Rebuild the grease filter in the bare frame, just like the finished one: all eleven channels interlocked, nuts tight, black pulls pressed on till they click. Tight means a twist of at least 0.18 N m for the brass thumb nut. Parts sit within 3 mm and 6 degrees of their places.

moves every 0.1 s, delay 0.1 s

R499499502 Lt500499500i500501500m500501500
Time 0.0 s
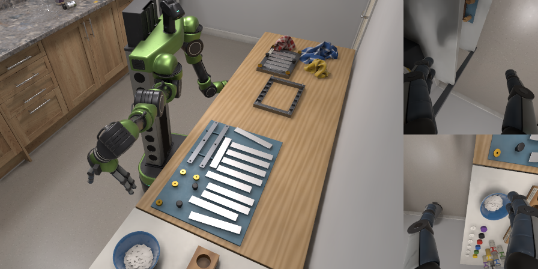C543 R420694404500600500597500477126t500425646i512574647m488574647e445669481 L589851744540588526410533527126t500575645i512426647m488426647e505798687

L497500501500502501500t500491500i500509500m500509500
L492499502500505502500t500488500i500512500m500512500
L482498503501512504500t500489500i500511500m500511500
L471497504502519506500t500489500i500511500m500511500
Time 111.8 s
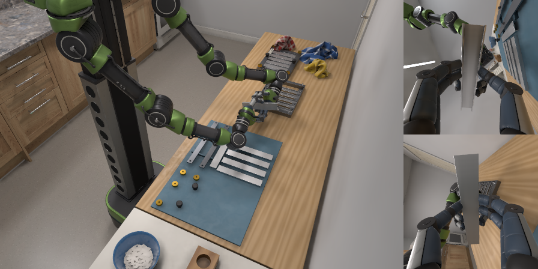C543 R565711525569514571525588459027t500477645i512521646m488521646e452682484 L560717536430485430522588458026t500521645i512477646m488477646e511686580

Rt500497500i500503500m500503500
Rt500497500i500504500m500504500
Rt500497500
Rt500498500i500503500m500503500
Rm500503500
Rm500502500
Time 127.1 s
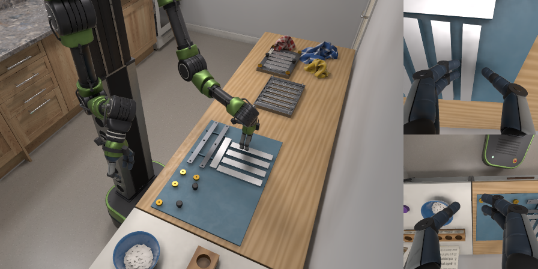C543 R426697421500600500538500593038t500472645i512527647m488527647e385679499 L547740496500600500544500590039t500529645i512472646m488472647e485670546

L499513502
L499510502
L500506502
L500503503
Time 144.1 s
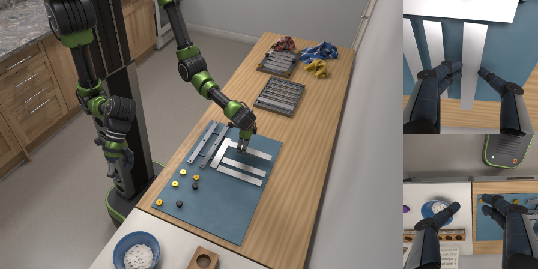C543 R426697420500600500538500593038t500472645i512527647m488527647e385679499 L544737489500600499544501590026t500521644i512478646m488478646e485668541

L530475564497500502500
L533480568497500502500
L533485570497501501500
L534490571497501501500
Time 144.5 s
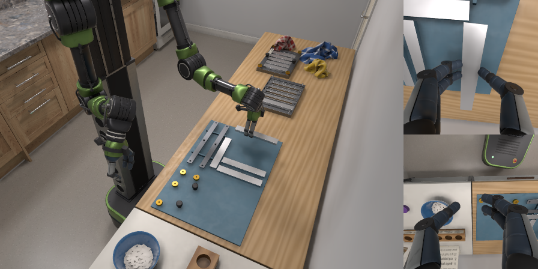C543 R426697421500600500538500593038t500472645i512527647m488527647e385679499 L553730508497600495544506590026t500521644i512478646m488478646e484673553

L533494573497500501500
L534497573497500501500
L534499573496500502500t500486496
L534499572
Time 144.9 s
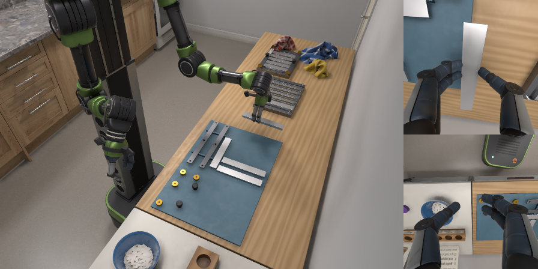C543 R426697421500600500538500593038t500472645i512527647m488527647e385679499 L564728530495600491544510589026t500521645i512478646m488478646e484675562

L534499573497500501500
L534500572497500501500
L534500573497501501500
L534502572496501501500
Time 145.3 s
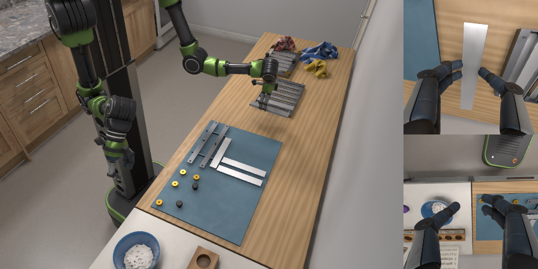C543 R426697421500600500538500593038t500472645i512527647m488527647e385679499 L575728553493599487544514589027t500522645i512478646m488478646e488675568

L534504572497501501500
L534508572497500501500
L533511571497500501500
L530515566497500501500
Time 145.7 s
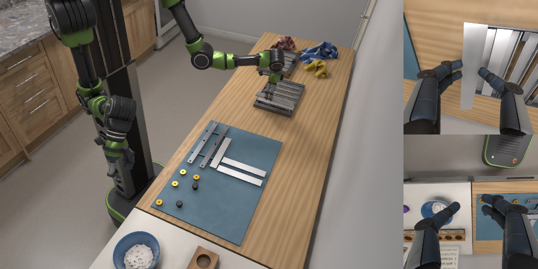C543 R426697421500600500538500593038t500472645i512527647m488527647e385679499 L586730575491598484544519588027t500522645i512478646m488478646e496672574

L526518558497500501500
L519519544
L513519531499500500500
L507516517
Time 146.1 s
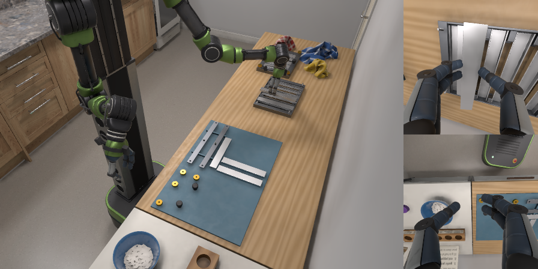C543 R427697421500600500538500593038t500472645i512527647m488527647e385679499 L594736592489597480544523587027t500522645i512478646m488478646e506667581

L503512508
hold
hold
hold
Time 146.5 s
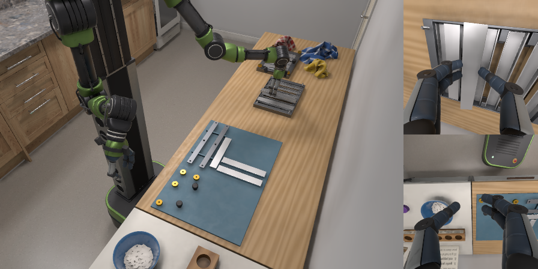C543 R427697421500600500538500593038t500472645i512527647m488527647e385679499 L596740595489597480544523587027t500522645i512478646m488478646e509665583

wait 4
L498498499
hold
hold
hold
L499501499498500497500
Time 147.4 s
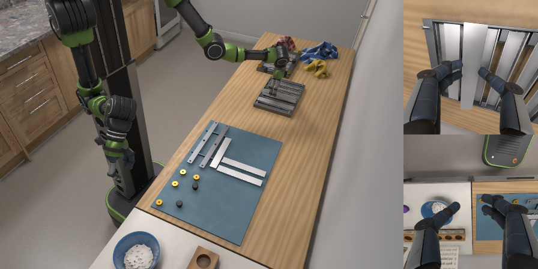C543 R427697421500600500538500593038t500472645i512527647m488527647e385679499 L595740595489597480544522587027t500522645i512478646m488478646e509665583

L499503498497500494500
L499505498496500493500
L499506498496499494500
L499505499
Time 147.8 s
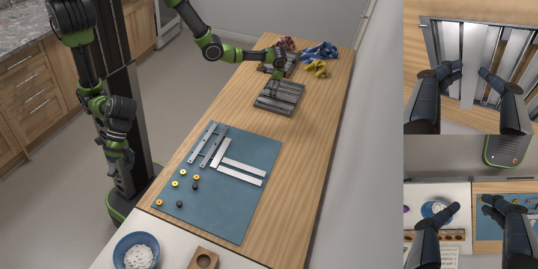C543 R427697421500600500538500593038t500472645i512527647m488527647e385679499 L596741594494597478545523586027t500522645i512478646m488478646e507666583

L498504500
L498502501500500499500
L497501501
L498502500501500501500
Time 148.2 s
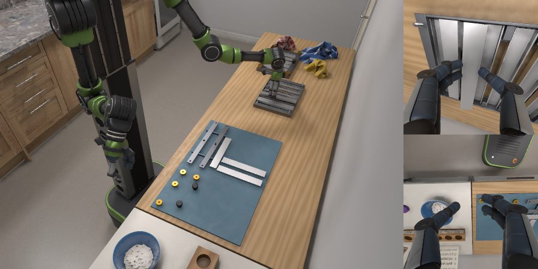C543 R427697421500600500538500593038t500472645i512527647m488527647e385679499 L596743594496597476545523586027t500522645i512478646m488478646e505667583

L498503500502500503500
L499504499
L499504500
L499504500501500501500
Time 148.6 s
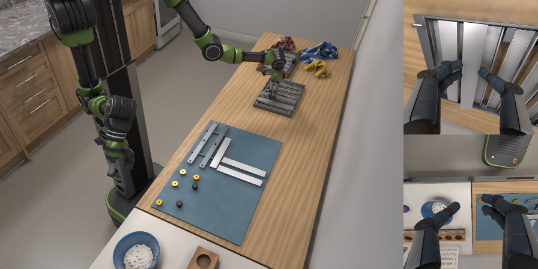C543 R426697421500600500538500593038t500472645i512527647m488527647e385679499 L595744594494597478544523587027t500522645i512478646m488478646e507666583

L500503500t500489497i500510497m500510497
Lt500496499i500503499m500504499
Lt500501500i500499500m500499500
Lt500502500i500498500m500498500
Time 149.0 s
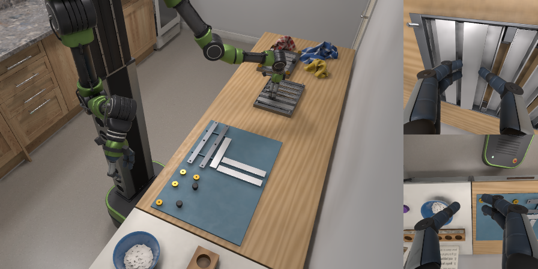C543 R427697421500600500538500593038t500472645i512527647m488527647e385679499 L596745594493597478544522587028t500523645i512478646m488478647e508666583

Lt500503500i500497500m500497500
hold
hold
Lt500501500
Lt500501500
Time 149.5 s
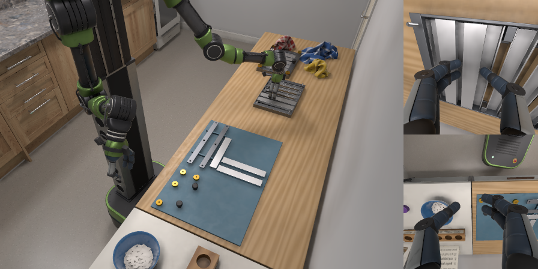C543 R427697421500600500538500593038t500472645i512527647m488527647e385679499 L596745594493597478544522587035t500527645i512474646m488474647e508666583

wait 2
L498498500
L498495500
L498490500
L498483498t500502500i500498500m500498500
L495476492
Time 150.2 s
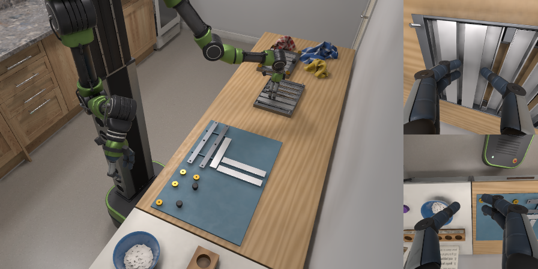C543 R427697421500600500538500593038t500472645i512527647m488527647e385679499 L595744594494597478544522587035t500527645i512474646m488474647e507666583

L491472483
L483470469501500500500
L477470456502500500500
L471474444503500500500
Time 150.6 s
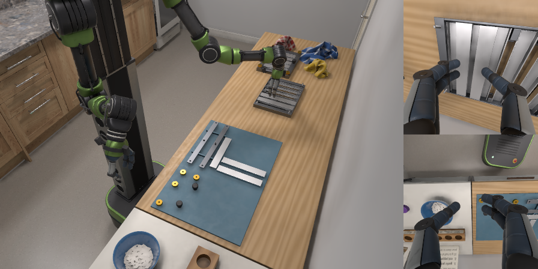C543 R427697421500600500538500593038t500472645i512527647m488527647e385679499 L593736589494598479544522587039t500529645i512473646m488473647e503668581

L468478436503500499500
L465483432504500499500
L464487430
L464491429503500499500
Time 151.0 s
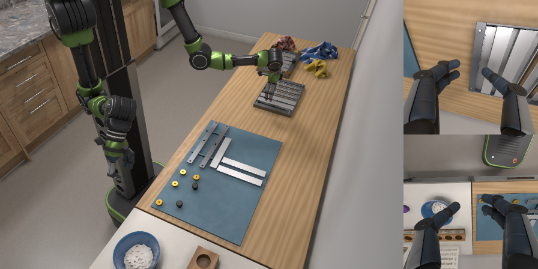C543 R426697421500600500538500593038t500472645i512527647m488527647e385679499 L582729567495598483544517588039t500529645i512473646m488473647e491674573

L464495429503500499500
L464498429503500499500
L464499429503500500500
L463499429503500500500
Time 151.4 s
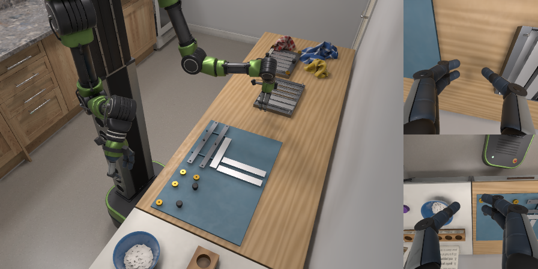C543 R426697421500600500538500593038t500472645i512527647m488527647e385679499 L573728547497599486545514588039t500529645i512473646m488473647e486675569

L463499429503499500500
L464499429503499499500
L464499429503500499500
L464500429503500499500
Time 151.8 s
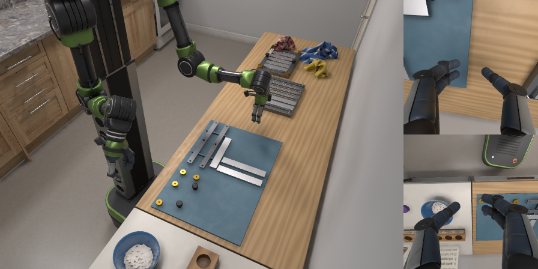C543 R426697421500600500538500593038t500472645i512527647m488527647e385679499 L562728525497599490544510589039t500529645i512473646m488473647e483675563

L464500429503500499500
L464502429503500499500
L464504429503500499500
L464507430503500499500
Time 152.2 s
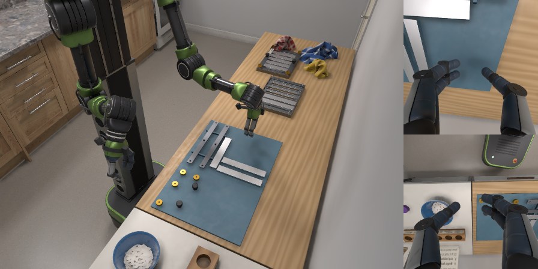C543 R426697421500600500538500593038t500472645i512527647m488527647e385679499 L551728503499600494544506590039t500529645i512473646m488473647e483673553

L465510431503500499500
L467514436503500500500
L471517444503500500500
L477519457
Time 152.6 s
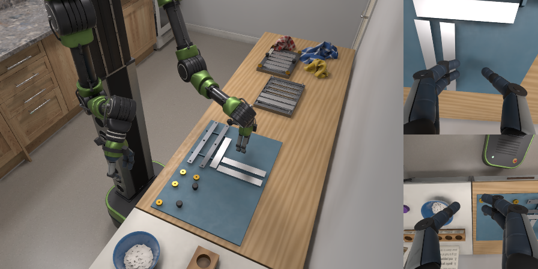C543 R426697420500600500538500593038t500472645i512527647m488527647e385679499 L541732482500600498544501590039t500529645i512473646m488473647e484668540

L484520471
L490517484
L495513493
hold
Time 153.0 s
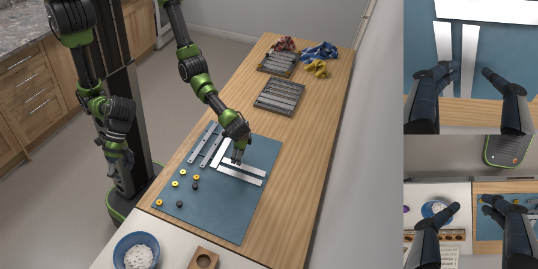C543 R426697420500600500538500593038t500472645i512527647m488527647e385679499 L535739472500600500544500590039t500529645i512473646m488473647e486661529

hold
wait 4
L500500502
L501500503
hold
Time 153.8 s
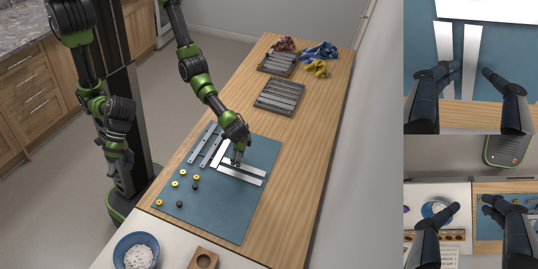C543 R426697420500600500538500593038t500472645i512527647m488527647e385679499 L535739471500600500544500590039t500529645i512473646m488473647e486661528

hold
hold
hold
L499502502500499499500
L499506502
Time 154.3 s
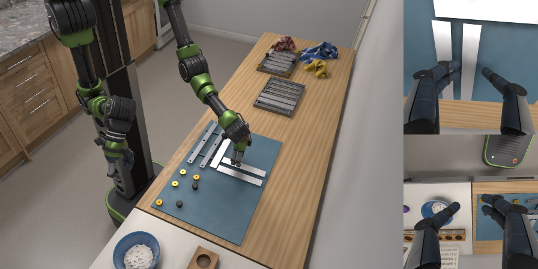C543 R426697420500600500538500593038t500472645i512527647m488527647e385679499 L536740472500600500544500590039t500529645i512473646m488473647e486661529

L498511502
L498514502
L499513502500500500500
L499510502
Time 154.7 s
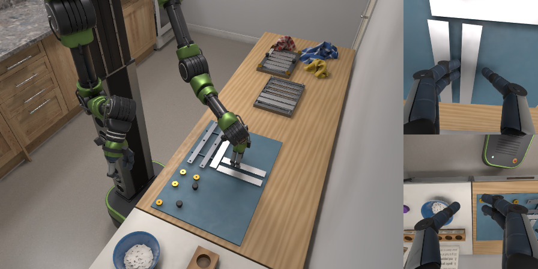C543 R426697420500600500538500593038t500472645i512527647m488527647e385679499 L535743472501600500543500590039t500529645i512473646m488473647e486661528

L500506502
L500503503
hold
L500500503
